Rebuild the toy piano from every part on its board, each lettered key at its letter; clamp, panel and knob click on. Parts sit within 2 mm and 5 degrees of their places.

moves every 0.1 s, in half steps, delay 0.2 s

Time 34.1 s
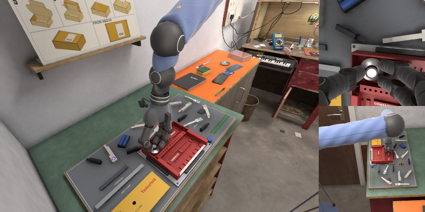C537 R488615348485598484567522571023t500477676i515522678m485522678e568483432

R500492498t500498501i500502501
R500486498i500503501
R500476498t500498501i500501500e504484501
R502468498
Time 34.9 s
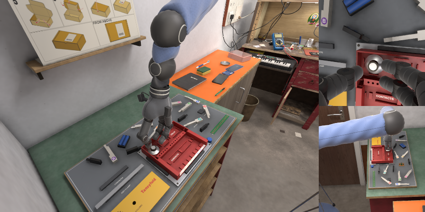C537 R488608348485598484567522571027t500474676i515524678m485524678e569478432

R502488498
hold
hold
hold
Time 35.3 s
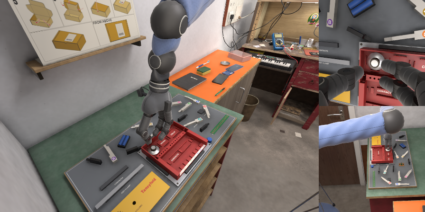C537 R488604348485598484567522571027t500475677i515524678m485524678e571475433

R492496501502496498500t500492500i500507500m500507500
R479496506503490496500t500484500i500515500m500516500
R455498512507480495500t500483500i500517500m500517500
R435500521511470494500
R414506527514460490500e434486413
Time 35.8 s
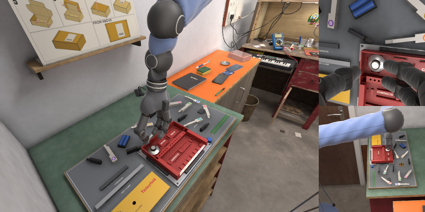C537 R486604349487598485565520573041t500467677i515531678m485531678e569475431

R403514531518456491500e424490393
R409530531518458493500e426506391
R424540525515464497500e439534412
R450534518513476498500e459544444
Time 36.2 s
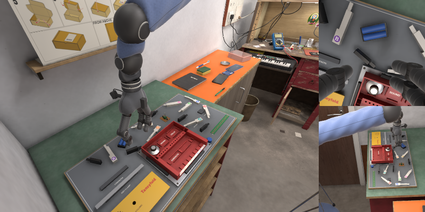C537 R469606355496600491544509590063t500456677i515542678m485542678e557472415

R476522510508488501500e476542473
R489510502504494503500
R498506502504496501500
R498500498
